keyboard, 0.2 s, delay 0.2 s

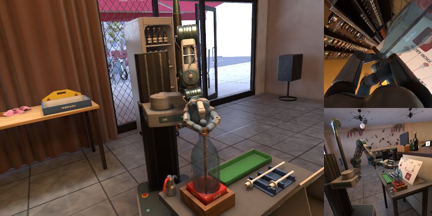R 109 247 608, -3 17 -98, 100 0 -3, 9, tips 0 -14 158, -12 0 135, 0 14 158, 23 0 98. Camera 523, -2 27 96, 100 9 0

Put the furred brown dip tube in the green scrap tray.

> a1 r26 x9
